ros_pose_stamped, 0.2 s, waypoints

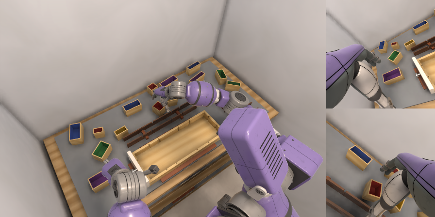R 681 -65 181, 0 0 -100, 100 -7 0, 96, tips 15 -12 123, 24 105 124, 6 106 125, -10 40 66. L 443 338 358, 0 0 -100, -100 0 0, 96, tips 15 12 123, 23 -106 124, 6 -106 125, -10 -41 66. Base. Camera 168 401 1104, 42 -40 -81, -68 -73 0
right_pose: {position: {x: 0.6814, y: -0.0646, z: 0.1809}, orientation: {x: 0.732, y: 0.681, z: -0.001, w: 0.001}}
right_gripper: {position: 0.0960}
right_thumb: {thumb_x: 0.0151, thumb_y: -0.0122, thumb_z: 0.1230}
right_index: {index_x: 0.0238, index_y: 0.1053, index_z: 0.1244}
right_middle: {middle_x: 0.0062, middle_y: 0.1063, middle_z: 0.1253}
right_ring: {ring_x: -0.0098, ring_y: 0.0402, ring_z: 0.0663}
left_pose: {position: {x: 0.4433, y: 0.3383, z: 0.3579}, orientation: {x: -0.707, y: 0.707, z: 0.000, w: 0.000}}
left_gripper: {position: 0.0960}
left_thumb: {thumb_x: 0.0151, thumb_y: 0.0123, thumb_z: 0.1230}
left_index: {index_x: 0.0232, index_y: -0.1055, index_z: 0.1243}
left_middle: {middle_x: 0.0059, middle_y: -0.1062, middle_z: 0.1253}
left_ring: {ring_x: -0.0100, ring_y: -0.0405, ring_z: 0.0663}
base: {forward: 0.0000, left: 0.0000, turn_left: 0.000}

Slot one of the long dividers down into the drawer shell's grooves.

right_pose: {position: {x: 0.6803, y: -0.0584, z: 0.1450}, orientation: {x: 0.731, y: 0.682, z: -0.001, w: 0.001}}
right_gripper: {position: 0.0865}
right_thumb: {thumb_x: 0.0151, thumb_y: -0.0031, thumb_z: 0.1240}
right_index: {index_x: 0.0238, index_y: 0.0931, index_z: 0.1254}
right_middle: {middle_x: 0.0062, middle_y: 0.0967, middle_z: 0.1253}
right_ring: {ring_x: -0.0099, ring_y: 0.0393, ring_z: 0.0665}
left_pose: {position: {x: 0.4433, y: 0.3385, z: 0.3579}, orientation: {x: -0.707, y: 0.707, z: 0.000, w: 0.000}}
left_thumb: {thumb_x: 0.0150, thumb_y: 0.0120, thumb_z: 0.1231}
left_index: {index_x: 0.0231, index_y: -0.1057, index_z: 0.1242}
left_middle: {middle_x: 0.0060, middle_y: -0.1062, middle_z: 0.1253}
left_ring: {ring_x: -0.0097, ring_y: -0.0400, ring_z: 0.0668}
base: {forward: -0.0001, left: -0.0002, turn_left: 0.000}
